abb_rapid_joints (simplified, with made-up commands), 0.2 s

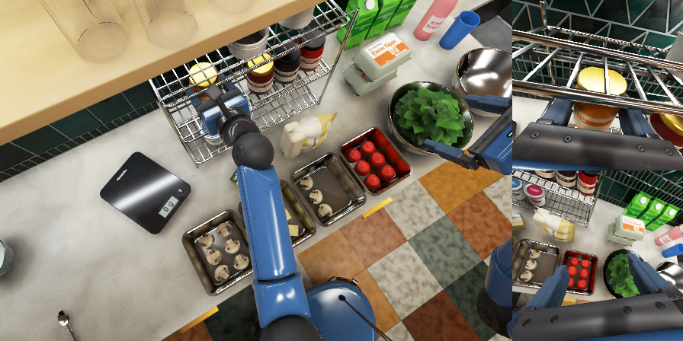R joints 8 15 137 5 -107 142, 548 -265 335, 70 -2 -71, 38 -83 40, 94. L joints -12 37 62 143 31 38, 852 127 265, 96 12 -26, 12 -99 0, 67. Torso joints 830. Camera 465 171 777, 29 -13 -95, -38 -92 1
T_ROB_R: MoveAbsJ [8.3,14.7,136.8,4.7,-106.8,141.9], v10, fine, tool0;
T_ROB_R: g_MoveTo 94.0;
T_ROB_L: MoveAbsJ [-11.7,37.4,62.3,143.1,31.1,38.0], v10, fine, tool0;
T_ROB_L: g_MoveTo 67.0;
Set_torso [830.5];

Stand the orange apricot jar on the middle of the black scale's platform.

T_ROB_R: MoveAbsJ [8.3,14.6,137.0,4.7,-106.9,141.9], v10, fine, tool0;
T_ROB_L: MoveAbsJ [-12.0,35.2,66.3,144.0,32.5,36.7], v80, fine, tool0;
T_ROB_L: g_MoveTo 57.4;
